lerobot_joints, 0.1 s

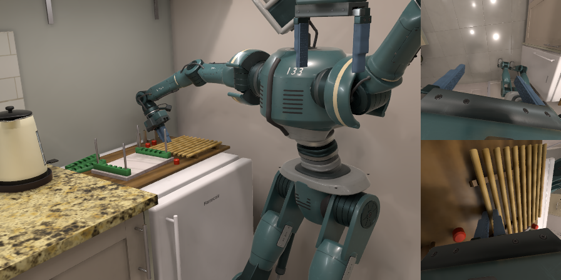R joints 88 94 -129 39 -51 97 98, 126 -687 35, -17 50 -85, -27 80 53, 11. L joints -8 139 20 77 137 -105 6, 389 412 454, 0 0 -100, 0 -100 0, 110. Torso joints 412. Base. Camera 960 920 535, -53 -81 -27, -83 56 -4
{"right_j1.pos": 88.2, "right_j2.pos": 93.5, "right_j3.pos": -129.3, "right_j4.pos": 39.3, "right_j5.pos": -51.0, "right_j6.pos": 97.4, "right_j7.pos": 98.4, "right_grip.pos": 10, "left_j1.pos": -8.2, "left_j2.pos": 138.8, "left_j3.pos": 20.0, "left_j4.pos": 76.7, "left_j5.pos": 136.8, "left_j6.pos": -104.9, "left_j7.pos": 5.9, "left_grip.pos": 100, "t1.pos": 412.5, "forward.pos": 0.0, "left.pos": 0.0, "turn_left.pos": 0.0}

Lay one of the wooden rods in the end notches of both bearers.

{"right_j1.pos": 89.4, "right_j2.pos": 95.1, "right_j3.pos": -125.5, "right_j4.pos": 40.7, "right_j5.pos": -55.3, "right_j6.pos": 99.2, "right_j7.pos": 100.0, "right_grip.pos": 7, "left_j1.pos": -8.2, "left_j2.pos": 138.8, "left_j3.pos": 20.0, "left_j4.pos": 76.7, "left_j5.pos": 136.8, "left_j6.pos": -104.9, "left_j7.pos": 5.9, "left_grip.pos": 100, "t1.pos": 412.6, "forward.pos": 0.0, "left.pos": 0.1, "turn_left.pos": 0.0}
